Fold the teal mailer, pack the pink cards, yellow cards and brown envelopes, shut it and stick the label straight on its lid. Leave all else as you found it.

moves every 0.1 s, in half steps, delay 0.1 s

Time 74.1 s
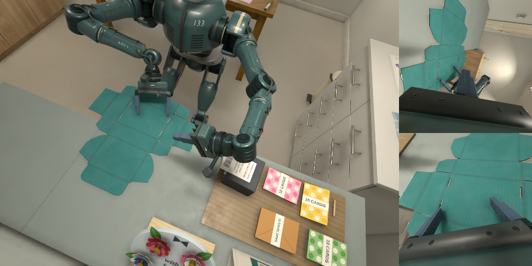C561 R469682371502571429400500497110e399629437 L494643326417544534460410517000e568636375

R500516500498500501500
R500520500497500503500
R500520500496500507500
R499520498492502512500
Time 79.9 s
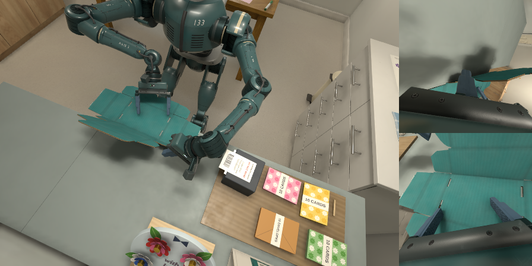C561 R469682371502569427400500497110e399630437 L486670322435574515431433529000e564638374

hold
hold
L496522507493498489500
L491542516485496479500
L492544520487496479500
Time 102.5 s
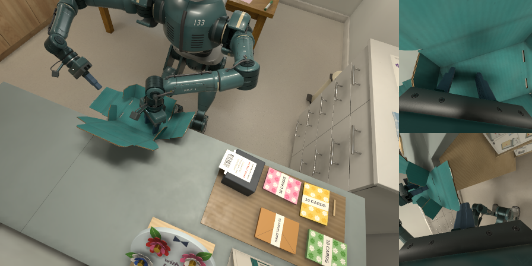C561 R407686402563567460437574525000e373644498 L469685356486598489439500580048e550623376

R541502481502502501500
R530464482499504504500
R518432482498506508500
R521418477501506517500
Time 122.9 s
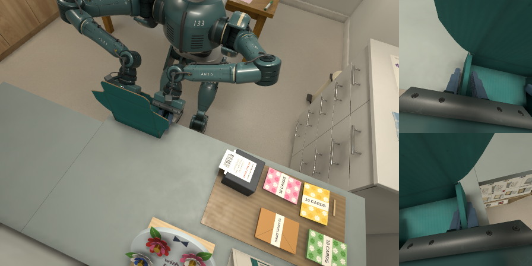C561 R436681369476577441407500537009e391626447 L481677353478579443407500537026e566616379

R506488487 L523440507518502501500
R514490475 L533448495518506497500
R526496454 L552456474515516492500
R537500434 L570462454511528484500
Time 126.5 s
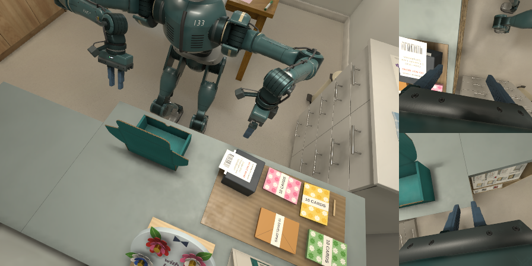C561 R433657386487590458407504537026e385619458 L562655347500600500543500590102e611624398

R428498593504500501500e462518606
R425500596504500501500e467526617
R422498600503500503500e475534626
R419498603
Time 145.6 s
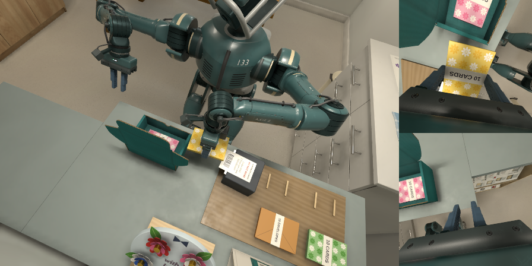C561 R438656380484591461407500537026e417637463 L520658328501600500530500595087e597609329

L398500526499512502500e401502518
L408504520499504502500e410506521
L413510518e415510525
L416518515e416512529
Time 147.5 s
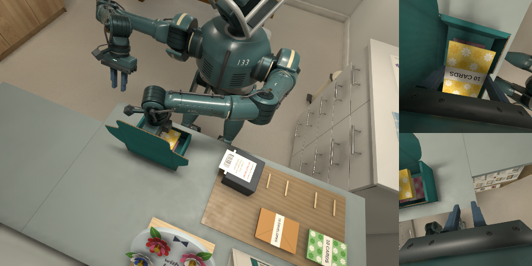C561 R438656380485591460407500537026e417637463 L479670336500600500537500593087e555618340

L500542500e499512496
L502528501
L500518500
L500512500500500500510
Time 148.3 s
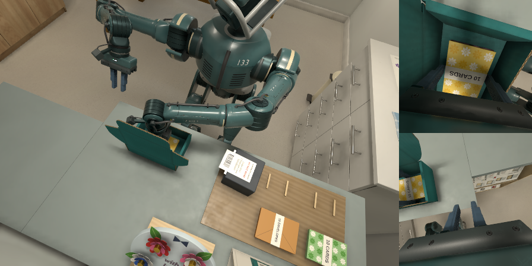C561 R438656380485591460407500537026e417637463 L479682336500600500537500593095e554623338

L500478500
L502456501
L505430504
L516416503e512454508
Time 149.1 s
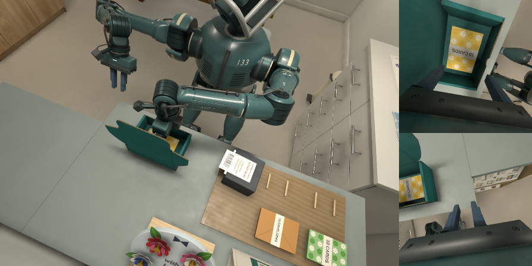C561 R438656380485591460407500537026e417637463 L488662337500600500537501593095e567611336

L604494473e602498472
L602498468e596502481
L599500461e594506486
L596500458501500498515e592510492
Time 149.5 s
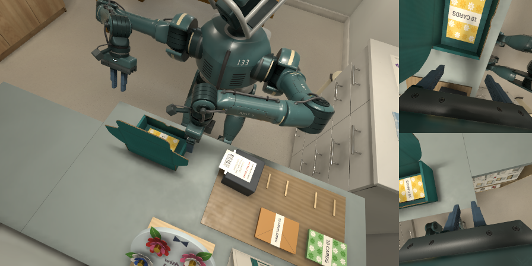C561 R438656380485591460407500537026e417637464 L515657331499600500537501593095e590609330

L595500455e589514497
L594498453e585516503
L591496446e579516507
L587496440e570518509
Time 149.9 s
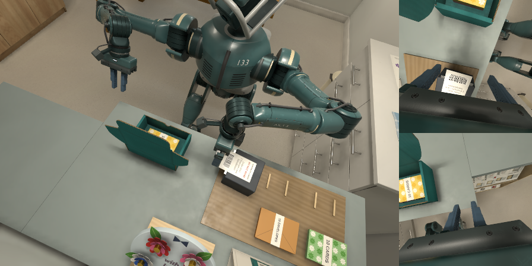C561 R438656380485591460407500537026e417637463 L533657323499600500537500593109e610612329

L585496432e564518511
L585496425e555516512
L585496419e545516511
L582496414e533512510
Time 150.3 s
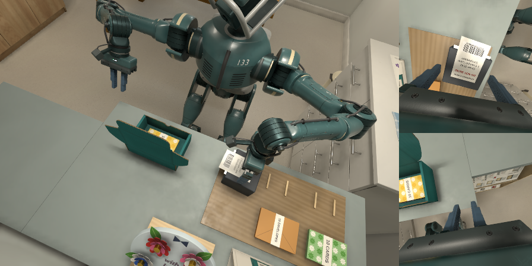C561 R438656380485591460407500537026e417637464 L553656309500600500537500593110e625616331

L578496407
L578496400
L576496393
L572496392
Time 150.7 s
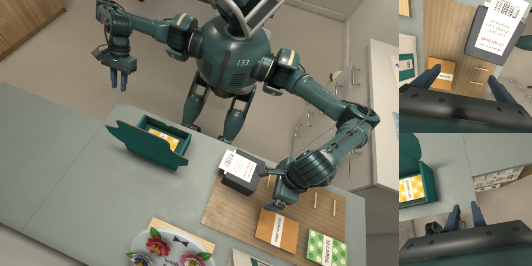C561 R438656380485591460407500537026e417637463 L573655286500600501537499593110e629619332

L561496401
L552496411496498499500
L542496423
L525500451
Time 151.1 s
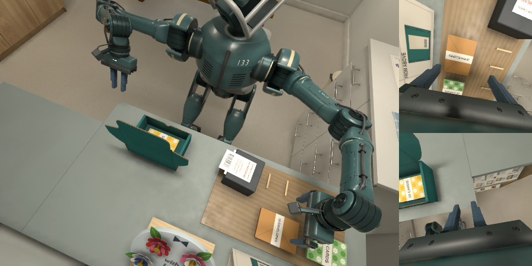C561 R438656380485591460407500537026e417637463 L586655267500600501537499593110e621619329

hold
hold
L498498499
L496502501
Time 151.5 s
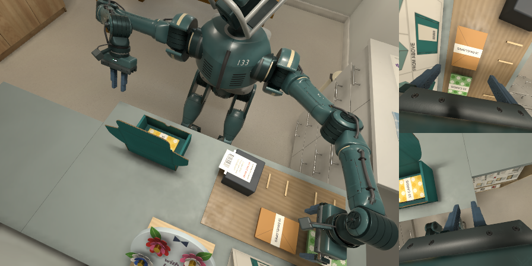C561 R438656380485591460407500537026e417637463 L591654259500600500536500593110e616619327

L474524511e512502502
L454548522
L461562518
L481568509
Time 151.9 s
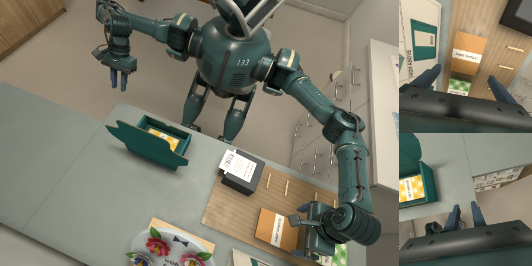C561 R438656380485591460407500537026e417637463 L586660261501600499536500593110e618621328

L493572502
L498570499
L500558500
L500542500
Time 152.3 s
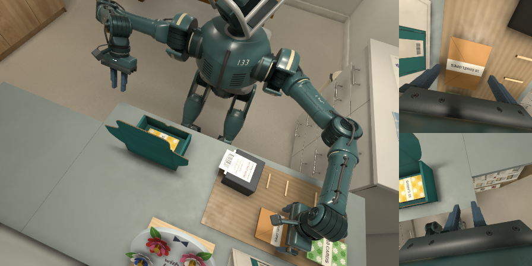C561 R438656380485591460407500537026e417637463 L583675263500600500536500593110e621628327

L500528500e504506501
L500520500500500500491
L500510500
L500502500500500500491
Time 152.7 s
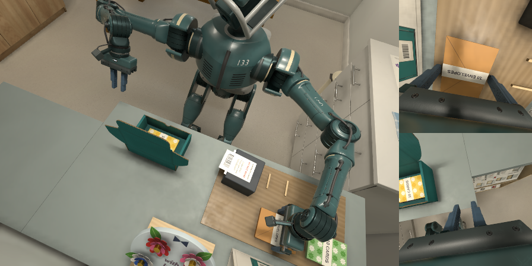C561 R438656380485591460407500537026e417637463 L583682263500600500536500593110e622630327

L500500500500500500491
hold
L500500500500500500491
hold
hold
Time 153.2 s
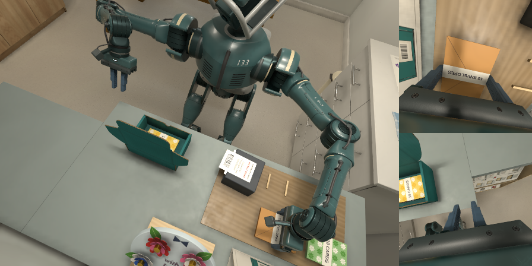C561 R438656380485591460407500537026e417637463 L583683263500600500536500593096e622630327

L500498500
L500490500
L498476501
L491448508
L486424512
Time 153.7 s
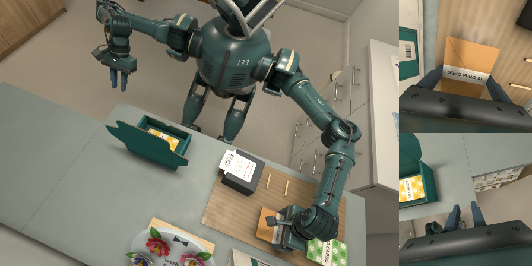C561 R438656380485591460407500537026e417637463 L583681263500600500536500593096e622629327

L488408511
L493410510e484458506
L489440516e492468506
L484476526
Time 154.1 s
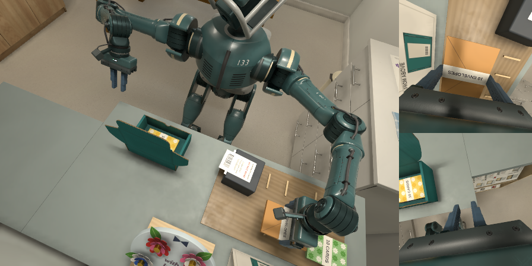C561 R438656380485591460407500537026e417637463 L581662265500600500536500593096e620622328

L475494543
L466494559
L455494572502502501500
L447496584e518492510
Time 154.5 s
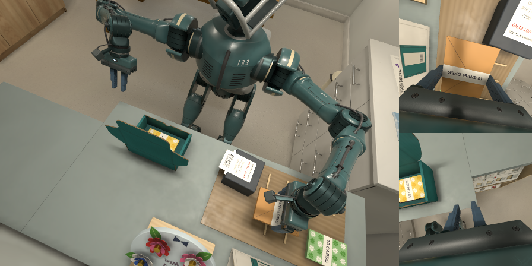C561 R438656380485591460407500537026e417637463 L574658276500600499536501593096e623620329

L439498590e508488507
L433496599e499488504
L426498601e484490497
L422498600e473488494
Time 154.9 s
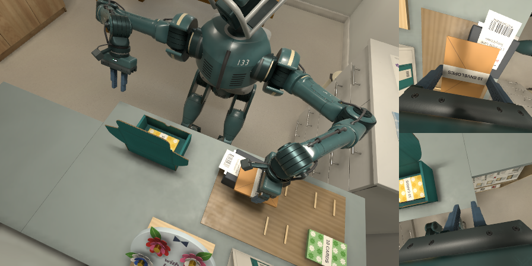C561 R438656380485591461407500537026e417637463 L560658296501600499537500593096e625618331

L417498594e458478494
L415500589
L411500580
L409500567
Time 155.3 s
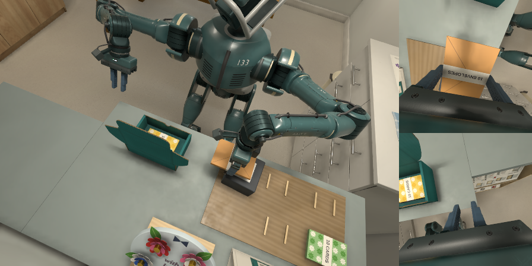C561 R438656380485591461407500537026e417637463 L542657316500600500537500593096e617614330

L404500555e413480497
L396502548
L389504542
L384506538
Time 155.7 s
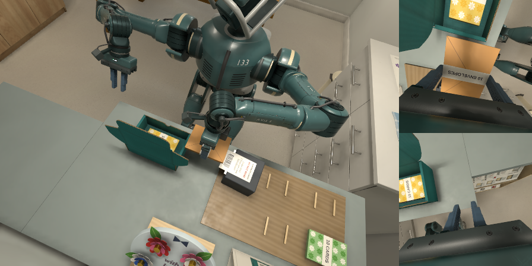C561 R438656380484591460407500537026e417637463 L523657327501600500537500593096e598610329

L391506530e396498521
L401508523e406500526
L409512519e414508528
L416518516e420514530
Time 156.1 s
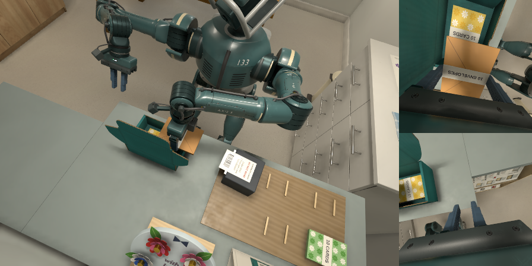C561 R438656380484591460407500537026e417637463 L499659334501600500537500593096e574610333

L421522514e423518533
L432520511e436520531
L461514505e461510520
L487504500
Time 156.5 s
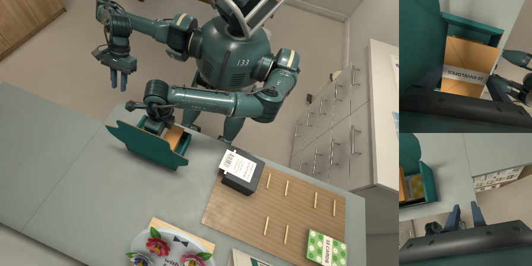C561 R438656380485591460407500537026e417637463 L481664338501600500537500593096e557614340

hold
hold
L493520494500500500490
L490540493
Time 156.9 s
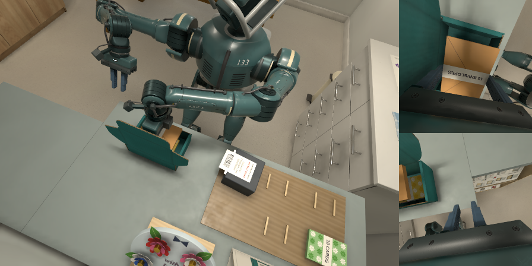C561 R438656380485591460407500537026e417637463 L480664337500600500537500593096e556614341

L491552495
L496554499
L500544500
L501530498
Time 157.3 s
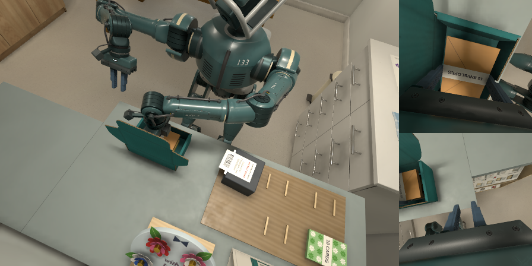C561 R438656380485591460407500537026e417637463 L479674337500600500537500593096e554620339

L500520500
L500512500500500500510
L500506500500500500506
hold
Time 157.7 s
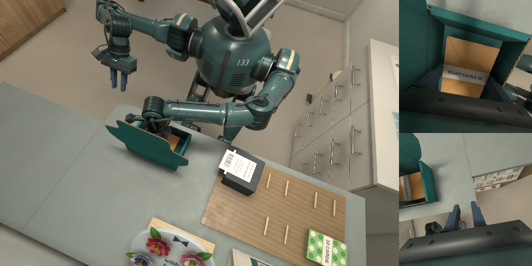C561 R438656380485591460407500537026e417637463 L479679336500600500537500593102e554622338

hold
L500496500
L502480501
L502456501e502476507
L503430503e502460513
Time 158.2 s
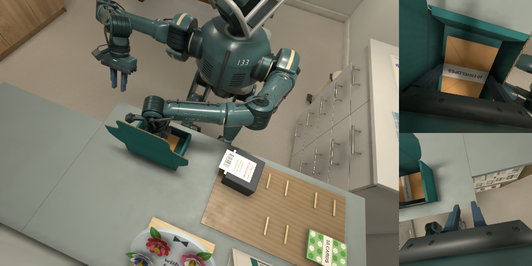C561 R438656380485591460407500537026e417637463 L479678336500600500537500593102e554622339

L508408509500500500460e504452516
L519394508499500502460e520450510
L529388500500498508460e535446502
L534380489497490524466e571442488
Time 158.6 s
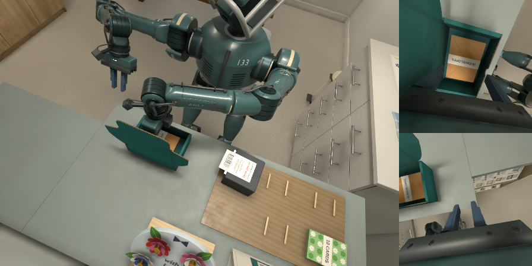C561 R438656380485591460407500537026e417637463 L480662337500600500537500593095e556612341

L535376481496484543500e599448476
L531384474496482549500e606462475
L523398465496484547500e589476483
L503426449500498529500e536494492
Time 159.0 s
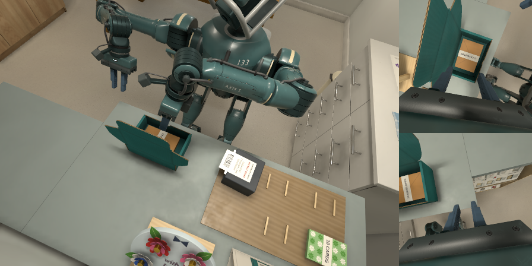C561 R438656380485591460407500537026e417637463 L488635335477597496527511596059e576601337

R500500494499500496474 L487450433503514509490e480506502
R499502460500496479500 L474472434506522500500
R500502425499490460500 L470488441509522498500
R499500406500490452500 L469522464514516496500
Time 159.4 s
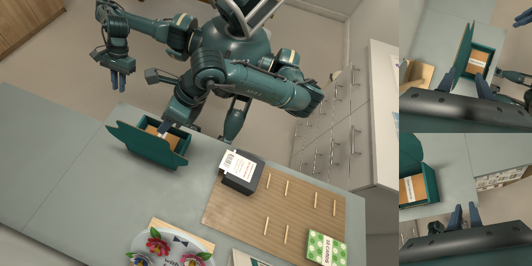C561 R438656379488591460407503536017e417636462 L488620322460592498527514595047e575601337

R498500401502492451500 L469568493517508493478
R496500401505494456500 L466594511514502494500
R494500402508496461500 L463598512507500496462e486544485
R492500408514498467500 L472574510
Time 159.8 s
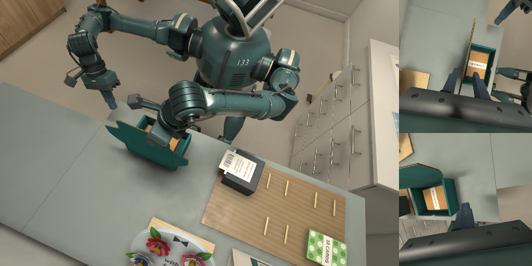C561 R437656356526589463413538530000e414633446 L480632317464592513537502593029e563609338

R490502414518500474500e514478389 L485538508
R491504420525504480500 L497512503500500500500
R488502428533508487500 L499506502
R490506443532510491500 L498508499
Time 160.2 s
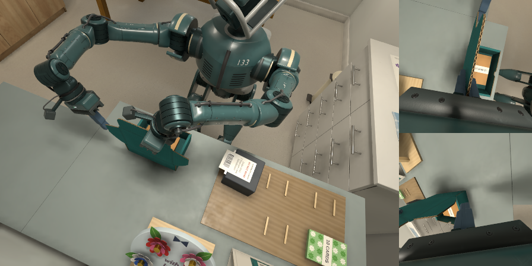C561 R435657336545586475423551537000e418629422 L476641319465593514537501593003e562614337

R497504470518506495500
hold
hold
hold
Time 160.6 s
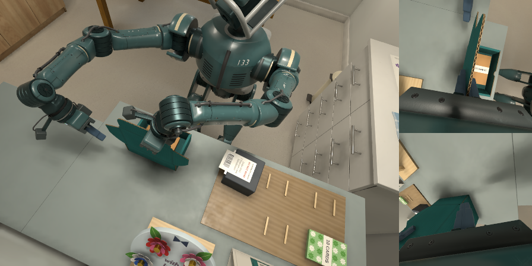C561 R434657329549586487427549548000e424627407 L476641319465593514537500593003e562614337

R498500499
hold
R498500499
R496500499
hold
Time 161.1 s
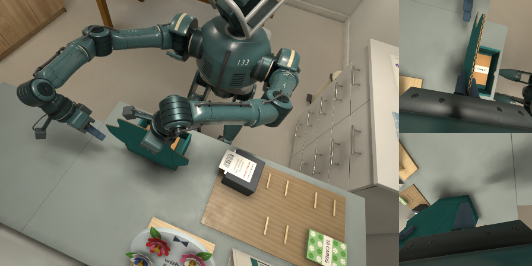C561 R434657329548586486427548548000e423627407 L476641319465593514538501593003e562614337

R500502500
R500502500
R500502500
R520502496510514501500
R542504492520530502500
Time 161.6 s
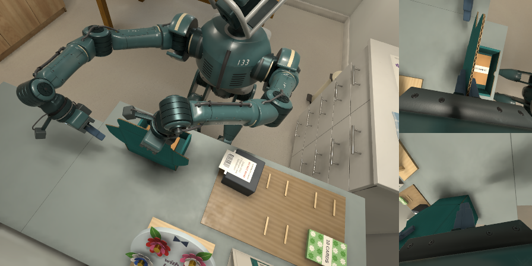C561 R434657329548587486427548548000e423627407 L476641319465593514538501593003e562614337

R541504504516528503500
R524502524506518502500
R516500536491510502500
R520498539480506504500e470504579
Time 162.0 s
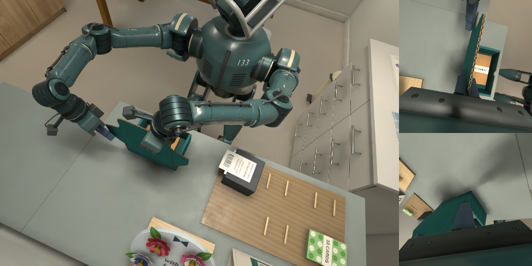C561 R441658331545588487437542565000e422627411 L476641319465593514538500593003e562614337

R526496537473500506500e475502584
R534494533468496509500e479512575
R539490524463494512500e485514571 L497508497
R541488517461494511500
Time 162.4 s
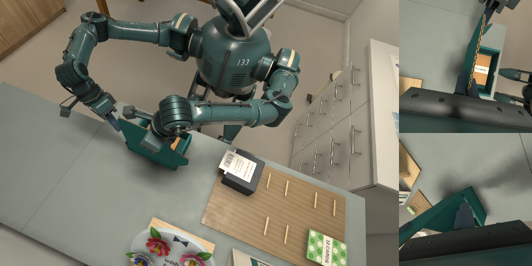C561 R447657338539586468435551557000e416628428 L476641320465593515539500592003e562614337

R543486503462494514500
R543484488463498518500
R540484472464504523500
R537486459463508526500
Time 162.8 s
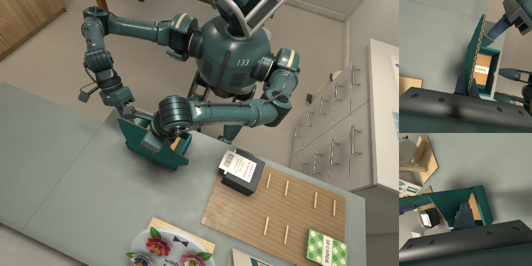C561 R456654339530578445427556539000e415630437 L476641319465593515539500592003e562614337

R531488453468510524500
R518492453477512520500
R508498461486510512500
R501500475493504504500
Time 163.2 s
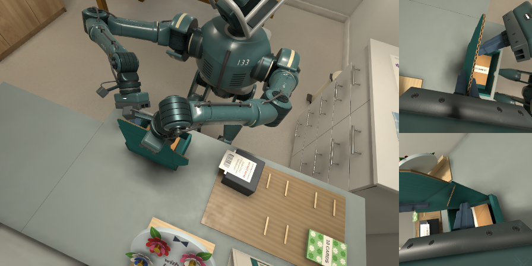C561 R463651330512567427420550533000e416628432 L476641319465593514538500593003e562614337

R495496515502498501500
R495488557511494503500 L499508502500500500540
R501476571516478515500 L501506504500502500540
R508464563516460530540e501480525 L505504506500502500539
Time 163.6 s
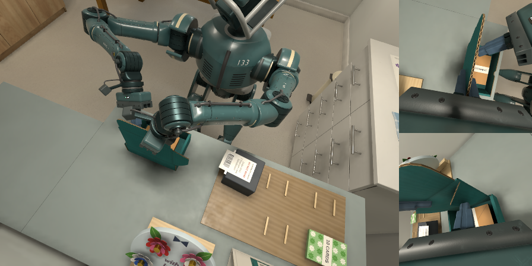C561 R463650334510568427419548533000e416628434 L476641319465593513537501593005e562614337

R511460547514452536540e504474507 L510486503
R509458534512448535540e506474495 L518466495502500501500
R507460519511444534540 L548460479504490499500
R507460506509442534540 L582470464509478498460
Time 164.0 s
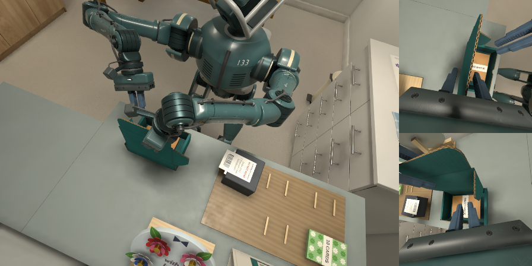C561 R465643344514576437404527511012e416623436 L478640320465593514538500593037e564612336

R507460496507440533500 L597484456515466498500e591496467
R504460493507440533500 L593496455520458496500e585500473
R502460492505440531500 L576506456523452494500e566506480
R503462490506438529500 L561518456527450494500e551514484
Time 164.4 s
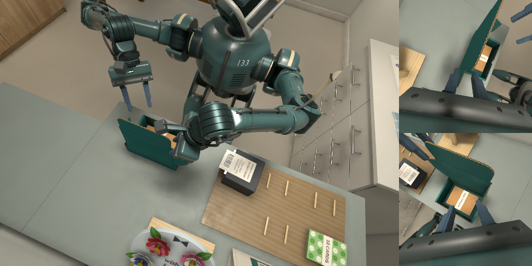C561 R466634345518584448405501469048e419618428 L495634312464592514519492598029e581611330

R502464486505440525500 L548530460529446494500e540516485
R501464484504444520500 L536536465531444493500
R495466474504448514500 L525536474531444493500
R487468459505452506490 L512536483530446492500
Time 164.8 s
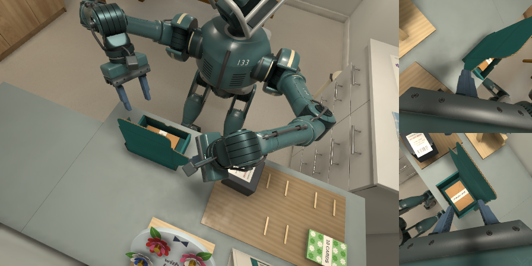C561 R467624342521590462434485427056e423612419 L508640302461590519473469591000e591615327

R478472441506460500500 L502536492528448492500
R470476426507470496500e552478426 L499534498526452491500
R484510437512480493500 L498536499526452491500
R511560464519492493500 L494540498528450492500e509510497
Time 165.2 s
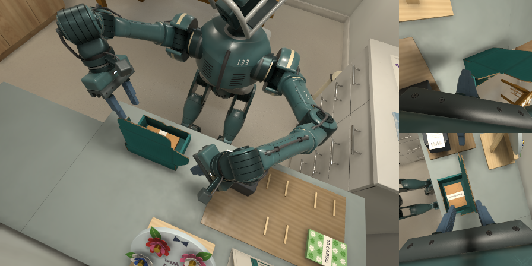C561 R462618330530592475459488409046e432609404 L510648300458588522439455565000e595619326

R529594480516500494478 L490544499528448490500e505508497
R536598486507502496500 L485546502529448488500
R528578490502502499462 L487536502524458490500
R514542494 L494516500
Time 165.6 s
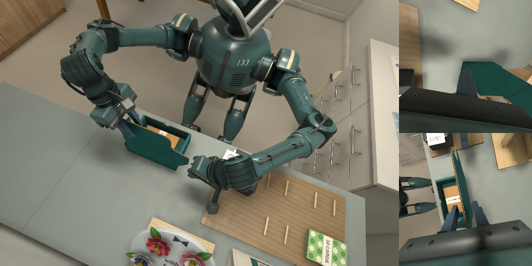C561 R466632324535593486463500407033e433616397 L508656300457587523419451532000e596621325

R505514497 L500502500502496501500
R502504501
L500500500500500500500
R502504501
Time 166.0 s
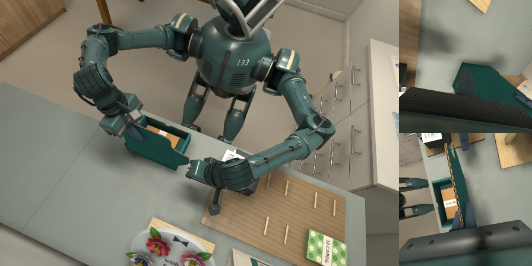C561 R469640323534593486462500408003e432618397 L507659300456586524414451516000e596622324

hold
hold
L476502516509484490500
L455504530515468484500
L470504537510472488500
